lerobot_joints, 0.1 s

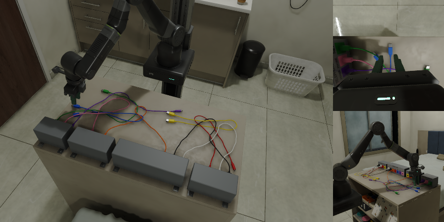R joints 21 51 74 -11 51 70, 579 -308 916, 2 -17 -99, -100 -10 0, 30. Torso joints 487. Base. Camera 1232 287 1739, -66 -15 -74, -30 95 7
{"j1.pos": 21.4, "j2.pos": 51.3, "j3.pos": 74.0, "j4.pos": -11.2, "j5.pos": 50.7, "j6.pos": 69.7, "grip.pos": 27, "t1.pos": 487.4, "forward.pos": 0.0, "left.pos": 0.0, "turn_left.pos": 0.0}

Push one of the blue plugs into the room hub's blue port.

{"j1.pos": 22.1, "j2.pos": 51.5, "j3.pos": 74.3, "j4.pos": -11.7, "j5.pos": 50.1, "j6.pos": 71.5, "grip.pos": 27, "t1.pos": 487.5, "forward.pos": 0.0, "left.pos": 0.0, "turn_left.pos": 0.0}
